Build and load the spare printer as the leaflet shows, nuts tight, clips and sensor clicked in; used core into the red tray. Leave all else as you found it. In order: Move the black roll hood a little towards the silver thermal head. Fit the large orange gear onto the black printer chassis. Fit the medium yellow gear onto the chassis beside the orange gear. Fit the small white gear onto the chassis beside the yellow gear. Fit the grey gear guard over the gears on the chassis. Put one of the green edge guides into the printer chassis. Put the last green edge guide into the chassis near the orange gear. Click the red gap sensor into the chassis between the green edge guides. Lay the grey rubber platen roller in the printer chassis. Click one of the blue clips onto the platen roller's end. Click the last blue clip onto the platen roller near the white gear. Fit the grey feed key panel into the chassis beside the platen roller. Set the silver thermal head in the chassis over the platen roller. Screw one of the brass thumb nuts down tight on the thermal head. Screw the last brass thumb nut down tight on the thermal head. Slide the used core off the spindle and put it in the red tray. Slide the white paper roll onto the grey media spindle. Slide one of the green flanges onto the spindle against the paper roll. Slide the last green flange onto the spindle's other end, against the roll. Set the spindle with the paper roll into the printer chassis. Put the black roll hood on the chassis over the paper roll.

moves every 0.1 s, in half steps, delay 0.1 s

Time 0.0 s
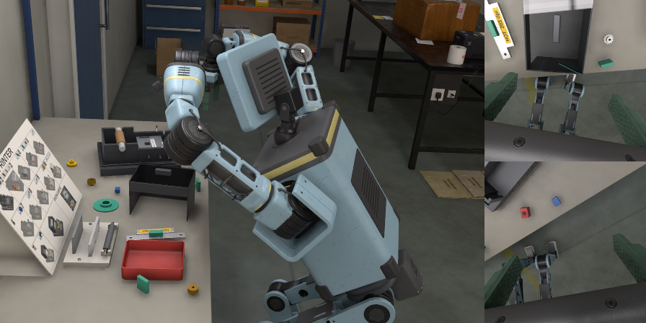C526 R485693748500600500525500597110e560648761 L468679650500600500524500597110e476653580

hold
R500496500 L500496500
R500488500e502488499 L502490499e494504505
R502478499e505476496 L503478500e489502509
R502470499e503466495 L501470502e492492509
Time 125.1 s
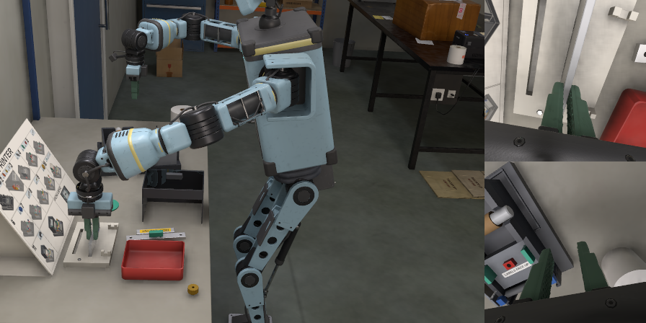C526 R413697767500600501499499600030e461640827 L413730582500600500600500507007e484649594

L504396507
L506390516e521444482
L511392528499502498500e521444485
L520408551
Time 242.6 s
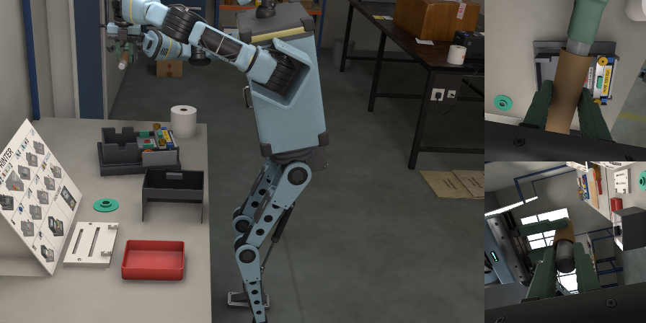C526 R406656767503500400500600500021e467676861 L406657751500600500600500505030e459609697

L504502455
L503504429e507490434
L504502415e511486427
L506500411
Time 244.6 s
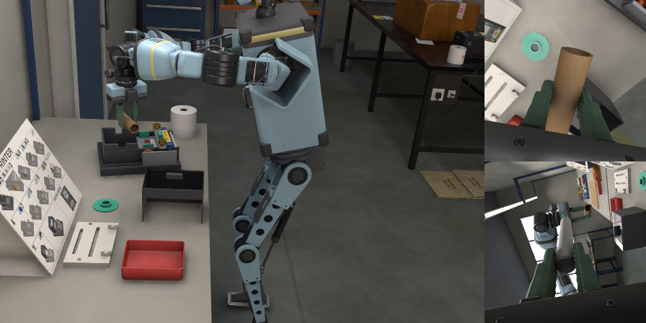C526 R406656767503500400500600500021e467676861 L425681657500600500582499558030e493619626

L535546399500466500500e560534462
L535544402498466501500e555532469
L536548401499468498500e549534474
L533546401499468498500e547534478
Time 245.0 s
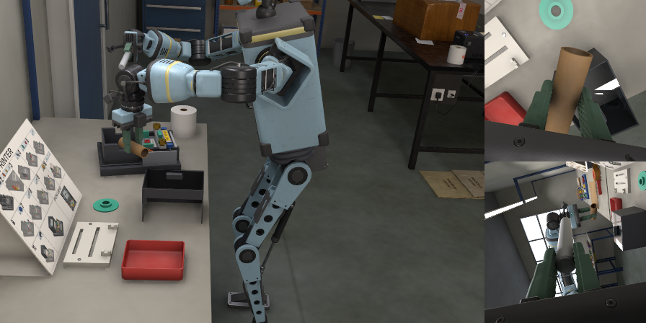C526 R406656767503500400500600500021e467676861 L434692632500600501562499578030e508628617

L535548399500466500500e544538481
L535546399498466501500
L535546399498466501500
L533546401499466498500
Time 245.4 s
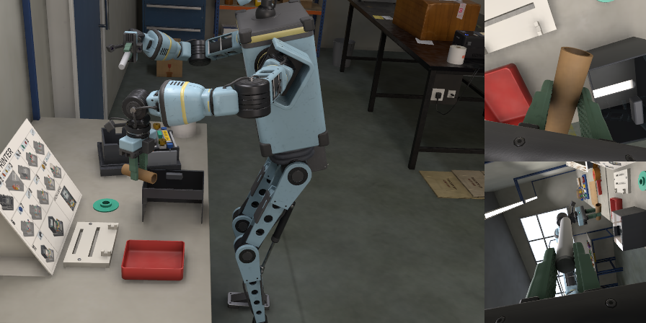C526 R406656767503500400500600500021e467676861 L441701613500600500543500590030e515634614

L533548401499466498500
L535548399498466501500
L535546399498468501500
L533546401500468500500
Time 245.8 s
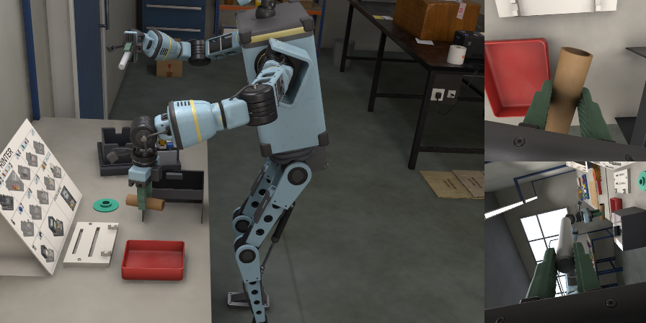C526 R406656767503500400500600500021e467676861 L448712591500600500518500598030e519638612

L533548403500466500500
L528554419498472501500
L519562445498482501500
L508552472497490500500
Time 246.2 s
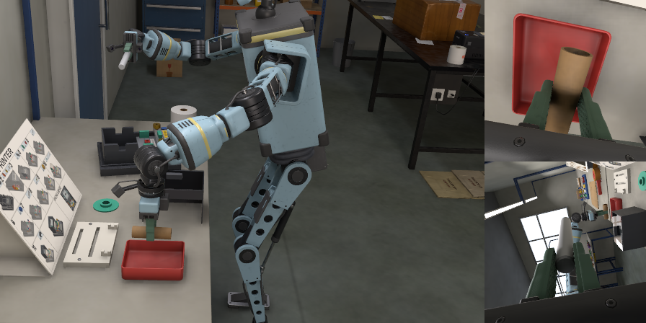C526 R406656767503500400500600500021e467676861 L455725571500600501495499600030e513644614

L502524490
L502504499500500500500
hold
hold
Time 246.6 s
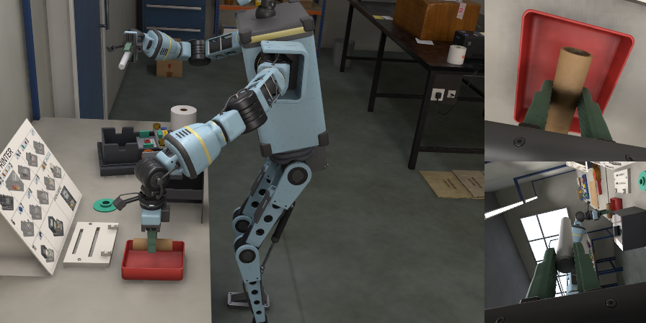C526 R406656767503500400500600500021e467676861 L456728570500600500494500600030e511645615

L501520504
L502540506
L503548503500502500500
L501544502
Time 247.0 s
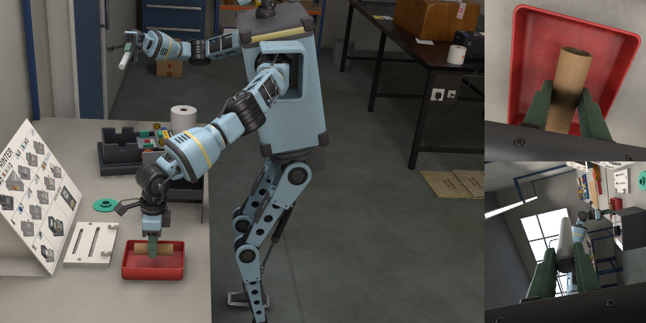C526 R406656767503500400500600500021e467676861 L456733570501600500494500600030e511647615

L501536502
L500524500
L500512500
hold
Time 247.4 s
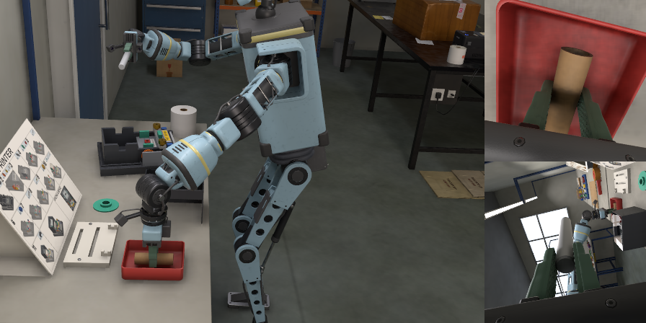C526 R406656767503500400500600500021e467676861 L456740570501600500495500600030e508651616

hold
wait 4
L503498500
hold
L500500500
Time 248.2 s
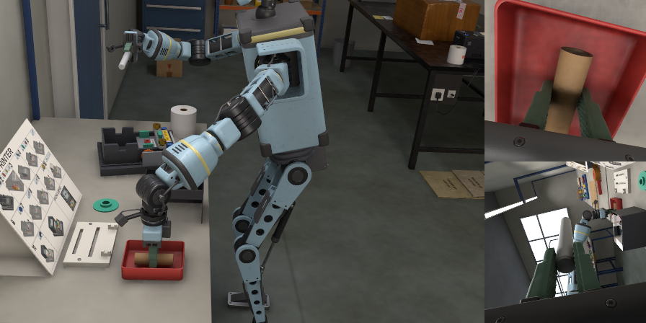C526 R406656767503500400500600500021e467676861 L457740571500600500495500600030e508651616

hold
L500500500500500500517
L500500500
hold
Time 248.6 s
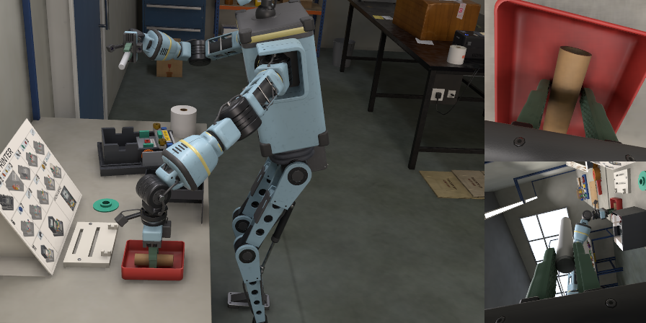C526 R406656767503500400500600500021e467676861 L457740571500600500495500600045e508651616

hold
L500496500
L500468500
L500438500e527462488
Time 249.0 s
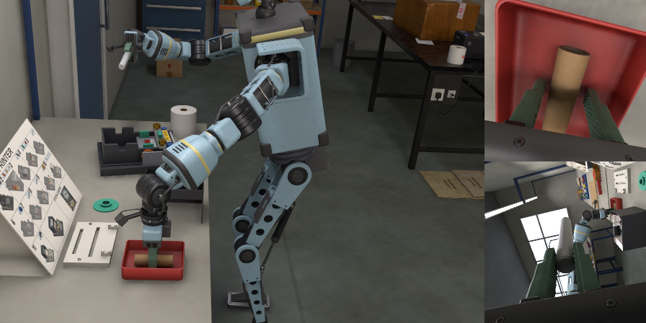C526 R406656767503500400500600500021e467676861 L456738571500600500495500600047e509649616

L501416502e532456486
L501406504
L501398507
L501394517
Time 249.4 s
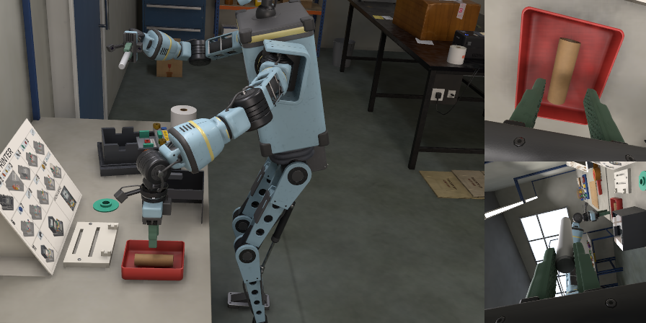C526 R406656767503500400500600500021e467676861 L457721571500600500495500600047e515643613

L501404544500502500500
L500422571500504500500
L501448594
L501472609502502499500
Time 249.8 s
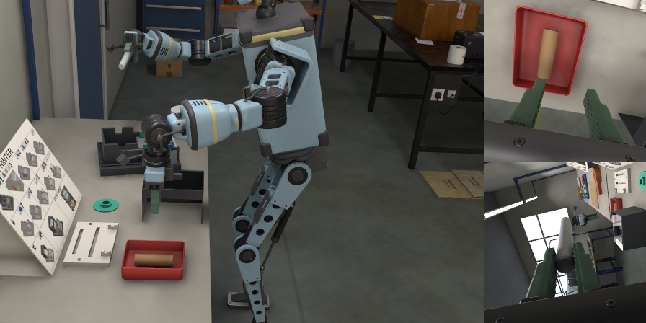C526 R406656767503500400500600500021e467676861 L457701583500600500496500600047e526639611

L502490616502502499500
L501500618502504499500
L503504618
L502502619502502499500
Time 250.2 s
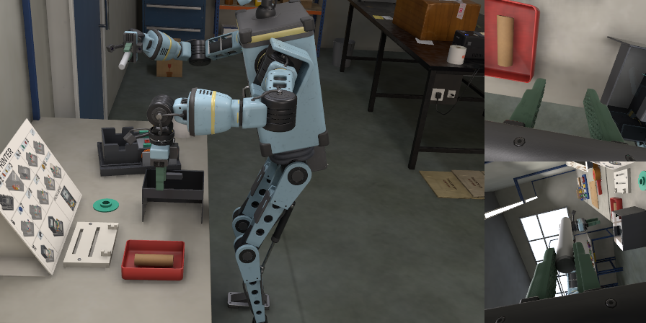C526 R406656767503500400500600500021e467676861 L457699607500600499498501600047e533641611

L502502619502502499500
L502504619503504500500
L502504619
L502502619502502499500e457484502
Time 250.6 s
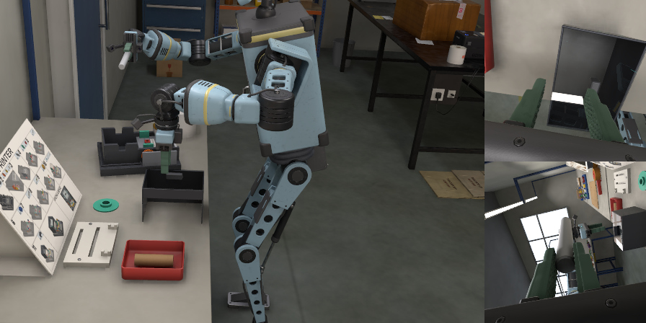C526 R406656767503500400500600500021e467676861 L457699632499600499500501600047e532640611

L501502618502502499500e447478506
L501500615502502499500e438474511
L504502615502504499500e429476516
L502500616e422474522
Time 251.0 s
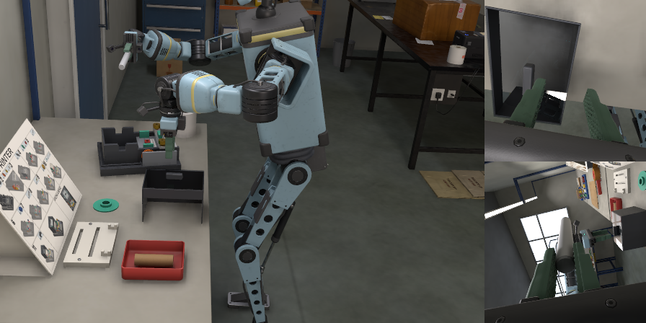C526 R406656767503500400500600500021e467676861 L457699658500600499502501600047e520636612

L502502616502502499500e412474530
L501498618e406470541
L502502616502502499500
L501500615501504502500
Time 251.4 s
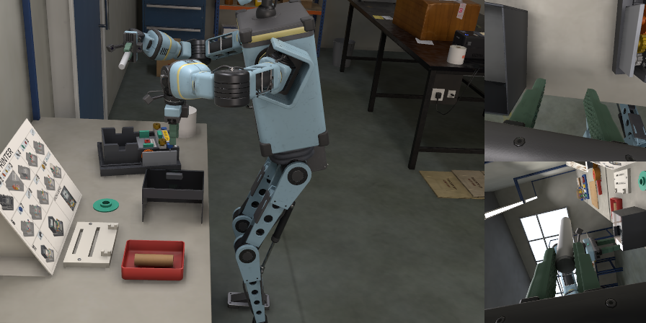C526 R406656767503500400500600500021e467676861 L458699683500600499503501600047e501630619

L501500615
L501500615502502499500e406480580
L502500616502502499500e409480591
L501500615e419486596
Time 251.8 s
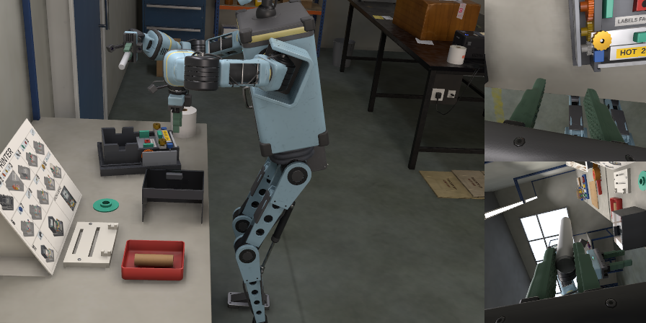C526 R406656767503500400500600500021e467676861 L458699708501600500506500600047e480626634

L501500615501502502500e427494602
L501498615501504502500e436494607
L504502615e444500610
L501502615500504500500e456502611
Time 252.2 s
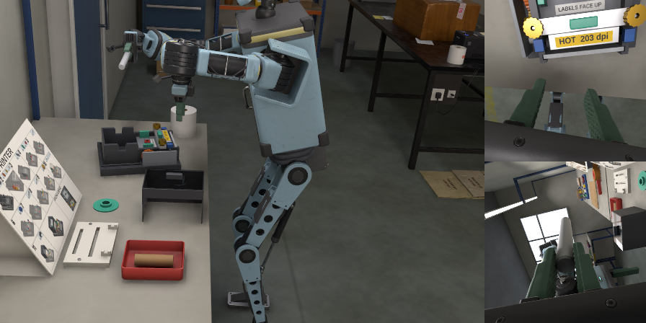C526 R406656767503500400500600500021e467676861 L458699734500600500507500600047e464624657

L501506615e464508612
L501512612503502500500e473514610
L502528595503504500500e480522593
L500532571
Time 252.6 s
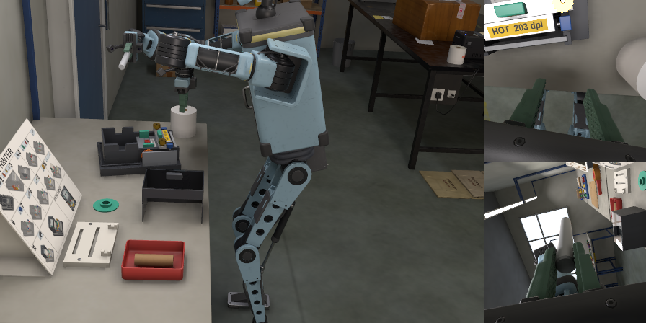C526 R406657767503500400500600500021e467676861 L459701758501600500509500600047e455625682

L500524537
hold
L500500500
hold
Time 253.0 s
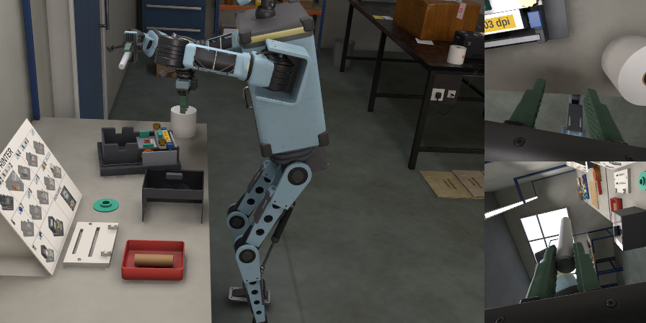C526 R406656767503500400500600500021e467676861 L459705765500600500510500599047e454629692

L500500500 B500500499
B501497490
B501491473
B501485455
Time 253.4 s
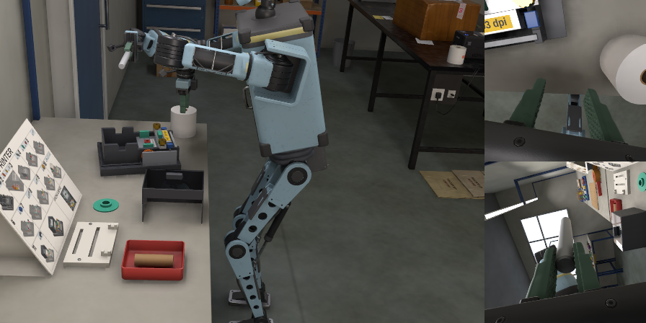C526 R406656770501500400500600500021e468676862 L459705767500600501513499599047e453629693

R499500508500500500500 B502482444
B502481440
B502482443
B501485454
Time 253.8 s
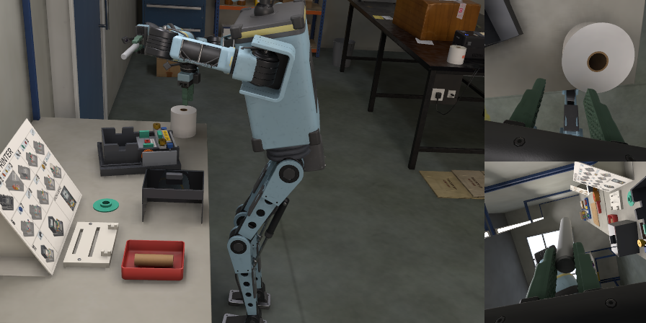C526 R409656804482501402500600501021e489676884 L461705792500600500531500595047e441629721

B501491471
hold
hold
hold
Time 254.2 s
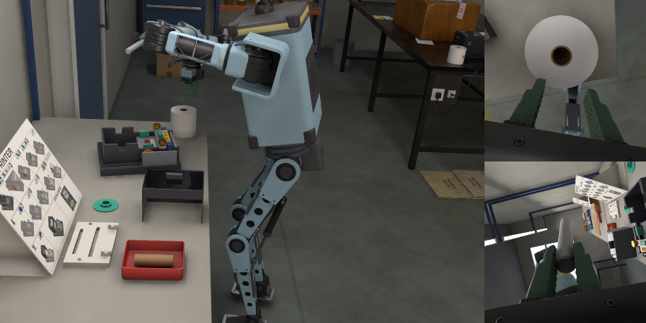C526 R412656814477500403500600500021e496676889 L463705799500600500536500593047e439629729

hold
hold
hold
hold
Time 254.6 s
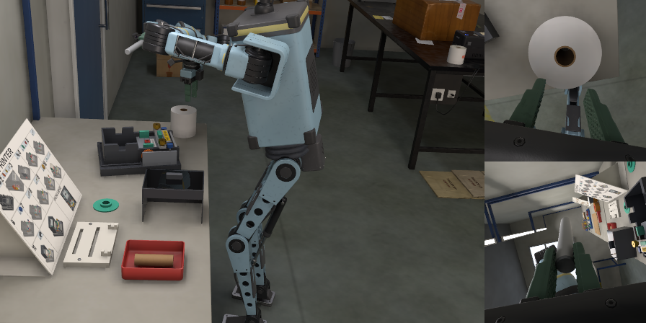C526 R412656813478501403500600501021e495676888 L463705798500600500536500593047e439629728

hold
L500500500500500500540
L500500500500500500540
L500500500500500500540
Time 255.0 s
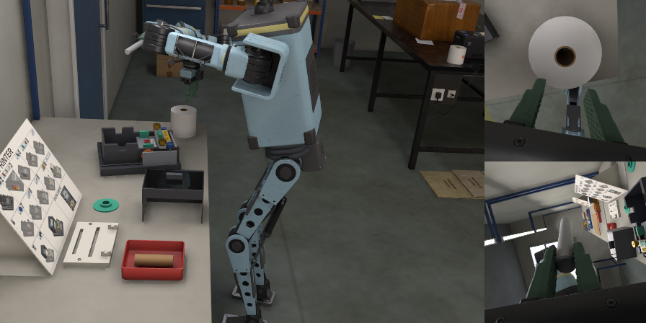C526 R412656813478501403500600501021e495676888 L463705798500600500536500593061e439629728

L500500500500500500540
L500500500500500500534
hold
hold
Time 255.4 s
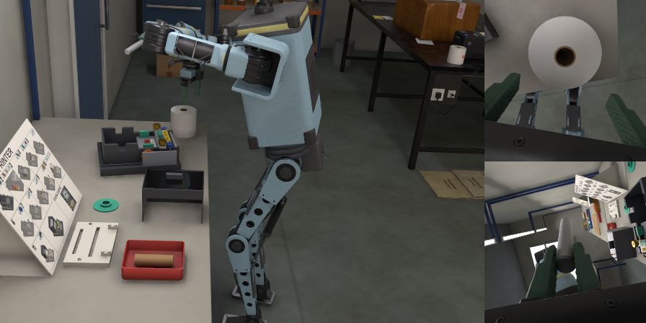C526 R412656813478501403500600501021e495676888 L463705798500600500536500593110e439629728

hold
L497504500
L488514502
L481524503
L479530503
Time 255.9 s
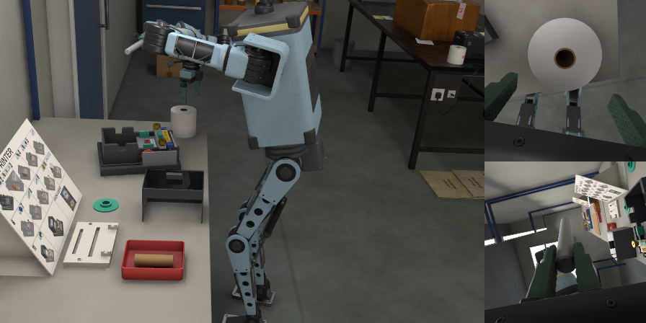C526 R412656813478501403500600501021e495676888 L462707798500600500536500593109e439630728

L479530503
L479530503
L481530503
L490532501
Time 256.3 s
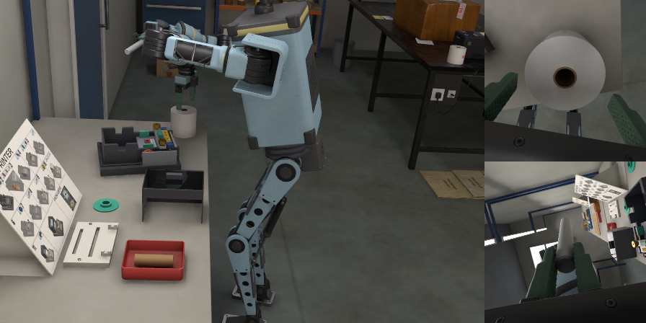C526 R412656813478501403500600501021e495676888 L457713798500600500536500593109e439634728

L497532500
L498532501
L500532500
L500532500e502512509
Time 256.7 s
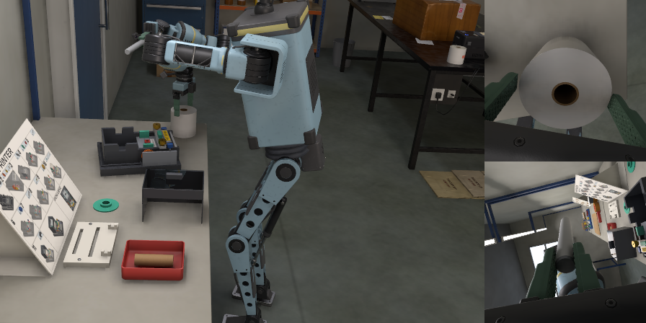C526 R412656813478501403500600501021e495676888 L456720799500600500536500593109e438639729

L500532500
L500532500
L500532500
L500530500
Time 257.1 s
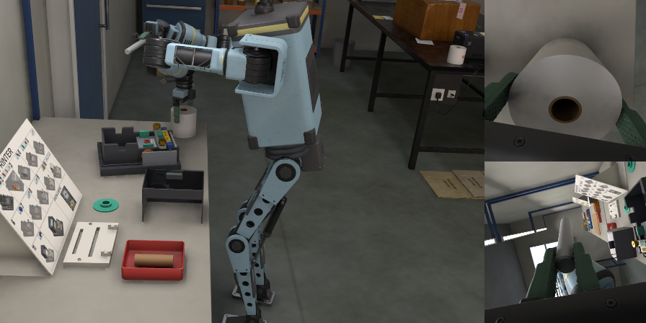C526 R412656813478501403500600501021e495676888 L456727799500600500536500593109e439642730

L500528500
L500516500
hold
hold
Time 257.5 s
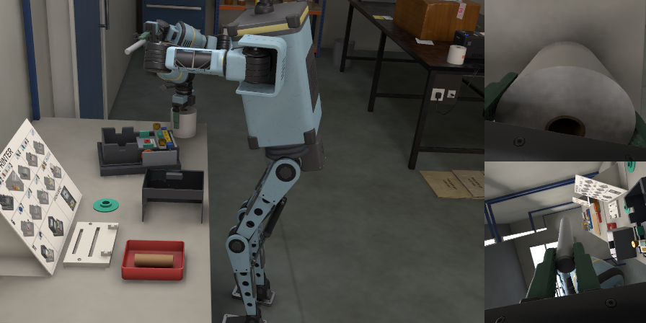C526 R412656813478501403500600501021e495676888 L455733799500600500536500593109e439646731

hold
L500500500500502500460
L500500500500502500460
L500500500500500500460
L500500500500498500490
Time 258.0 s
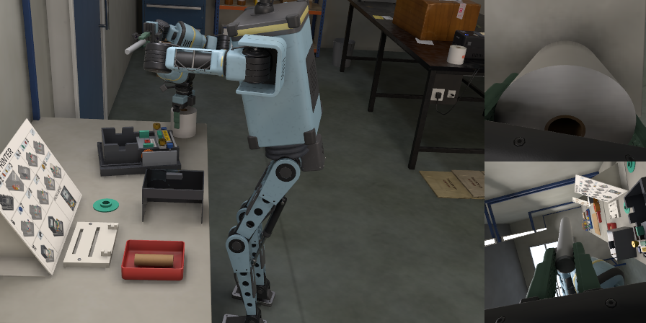C526 R412656813478501403500600501021e495676888 L456733799500600500536500593103e439646731

L500490500500500500490
L500460500500500500490
L498422501
L497392500503498500500e496434483
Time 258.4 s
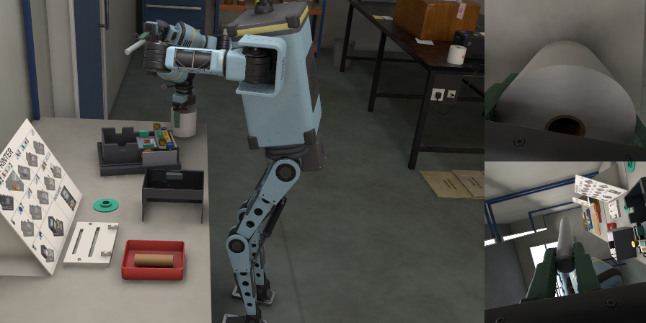C526 R412656813478501403500600501021e495676888 L456730798500600500536500593103e439644730

L497382500503496500500e499428477
L497382500504496499500e501432476
L496382498504494499500e504436473
L497386497503494497500e505442475
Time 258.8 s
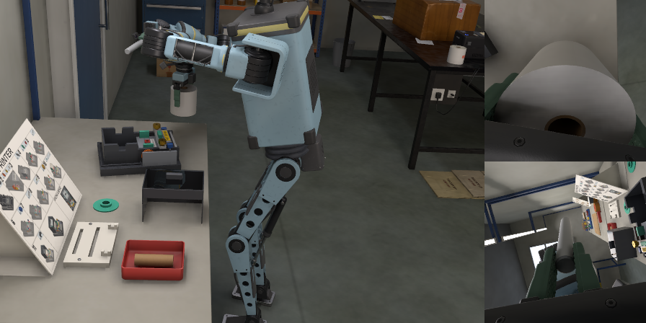C526 R412656813478501403500600501021e495676888 L455706798500600503534498594103e438630725

L494380500504496499500e509440477
L496384498504496499500e512442477
L496382498504494499500e514444480
L497384500504494499500e516448481
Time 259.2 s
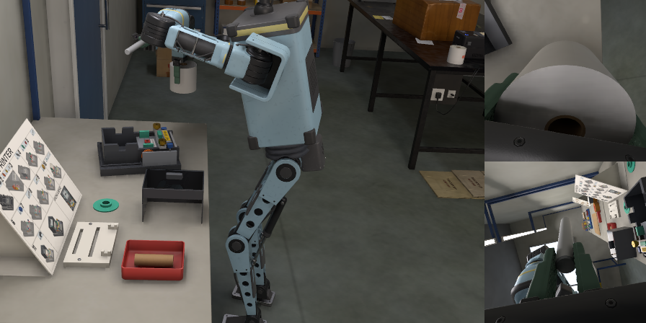C526 R412656813478501403500600501021e495676888 L454681798501600505530494595103e440618720

L496386498504494499500e515454484
L493384498506494498500e517454483
L490384495509492498500e519454479
L480388486516482494500e514464461
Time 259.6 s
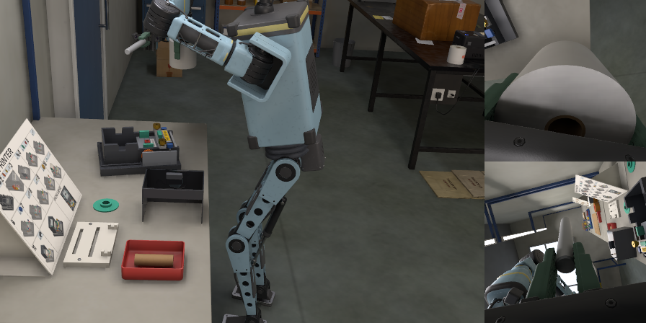C526 R412656813478501403500600501021e495676888 L453657797502600509526490596103e443607716

L468400475523472491500e509478437
L455424465531462484500e502500416
L445442460537456479500
L441464456538456473500
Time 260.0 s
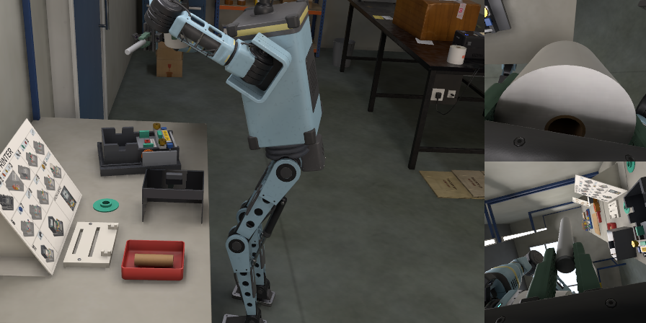C526 R412656813478501403500600501021e495676888 L447636793506596526506473596103e445603704

L441480453538458470500
L443486454538458468500
L443488454535460465500
L443490454536464462500
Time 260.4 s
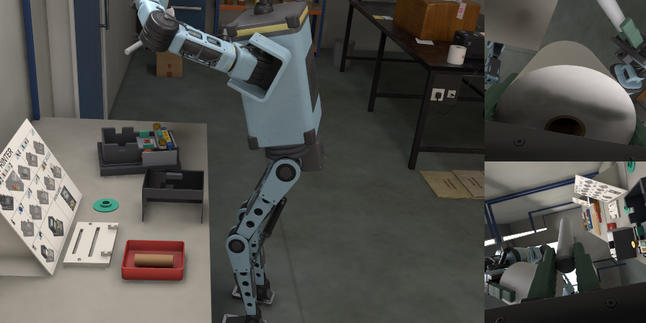C526 R412656813478501403500600501021e495676888 L434631783512582556467450580103e445613683

L441490453534466460500e517552433
L441488453533470456500e519552442
L443488451534472453500e516550454
L443492451535476452500e514550461
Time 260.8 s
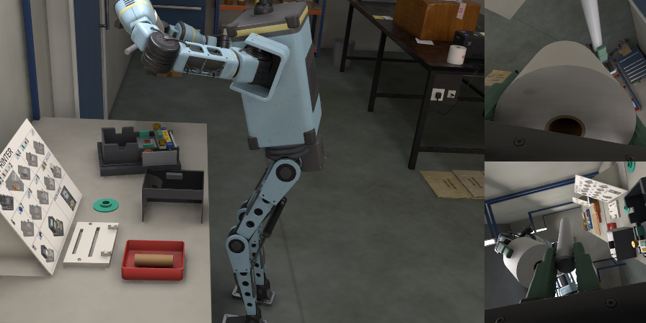C526 R412656813478501403500600501021e495676888 L421629772517560578433449554103e448625669

L443498451534478450500e512556468
L443506451532482449500e504574483
L445514455532486449500e503588495
L448544458531490447500e505600503
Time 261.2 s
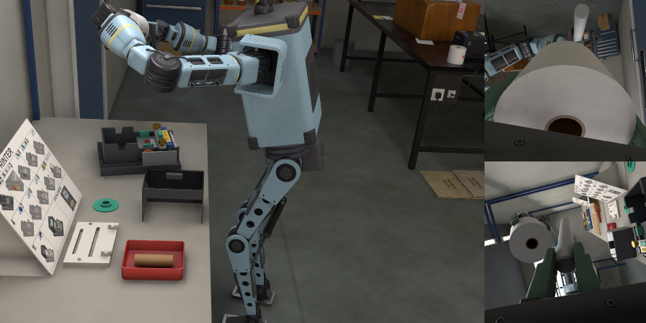C526 R412656813478501403500600501021e495676888 L409629762520531593410468530103e451638662

L456562461529494451500e508602509
L469570473521496463500e510592512
L486562486515498477500e509572513
L497530497508500491500
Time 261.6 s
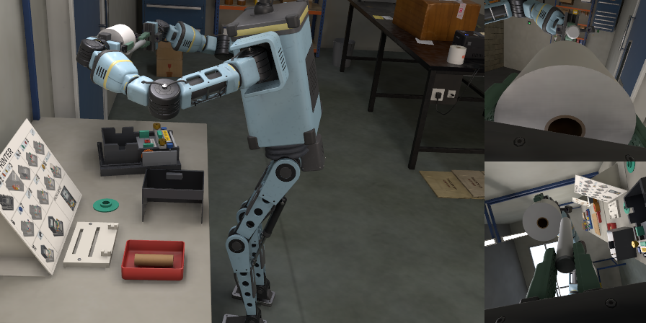C526 R411657813478501403501600501021e495676888 L399642753521504598402497521103e452659663

hold
hold
hold
L500498500
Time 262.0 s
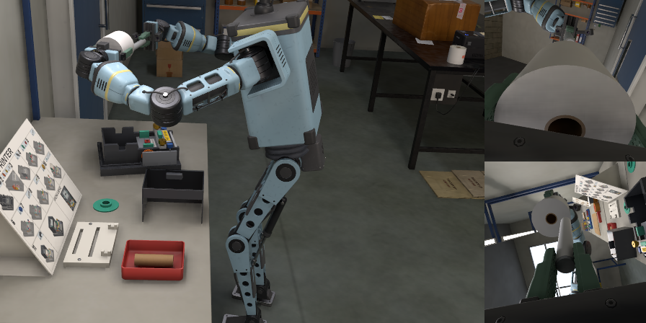C526 R412656813478501403500600501021e495676888 L398646753521500598402500521103e453664664

B500502501
L503498500502500499500 B500504501
L502498499 B501507502
B501510503
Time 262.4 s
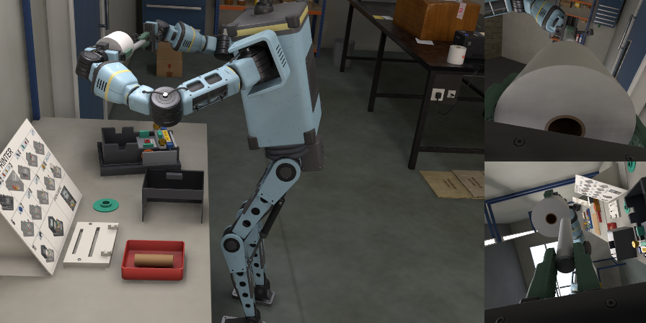C526 R411656812478501402500600501021e494676887 L398646752521500598402500521103e453664662

B501513504
B501515504
B501518505
B501520506
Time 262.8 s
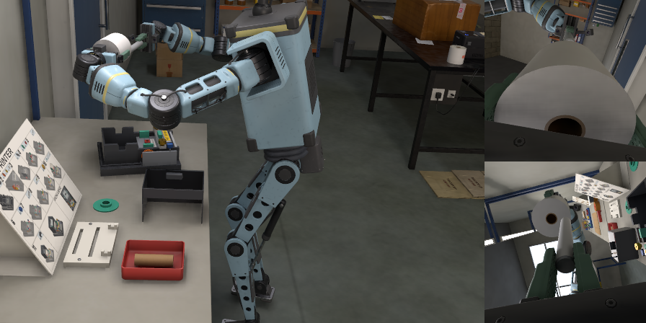C526 R409656804479501402500600501021e491676880 L397646744519500598402500519103e453664655

B501523507
B502525508
B502527508
B502528508
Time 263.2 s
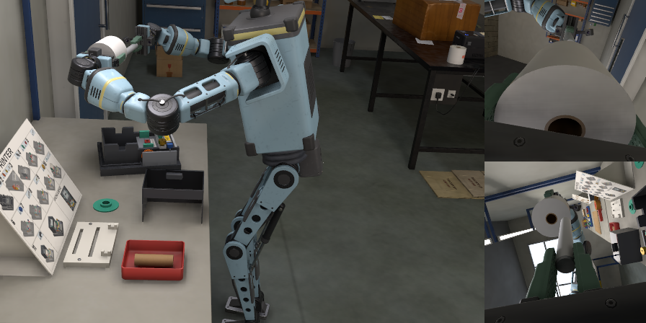C526 R406656793481501402500600501021e487676872 L395646733518500598402500518103e452664646

B502530509
B502532510
L502496499 B502534510
B502536510
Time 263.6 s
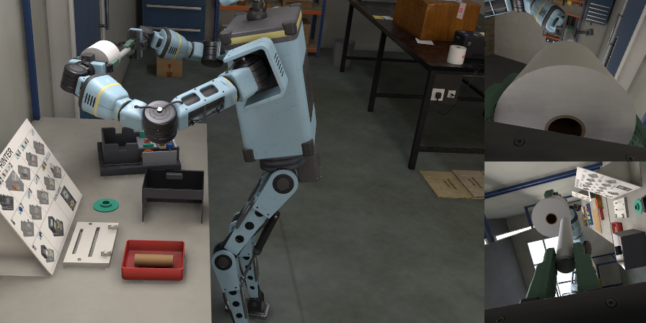C526 R402656777484501401500600501021e481676858 L392646717515500599401500515103e452664631

B502537511
B502538511
B502538511
B502539512
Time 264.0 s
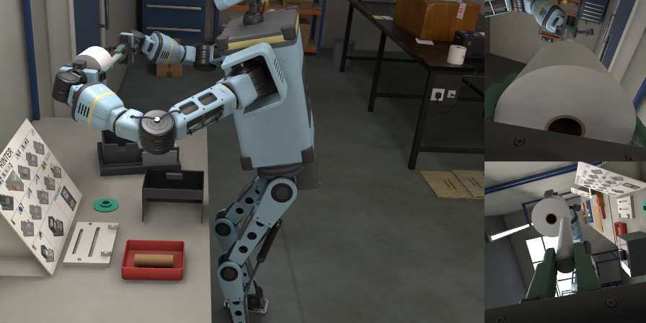C526 R397656755487501401500600501021e472676835 L390646693511500599401500511103e453664608

B503539512
B503540512
B502540512
B502540512
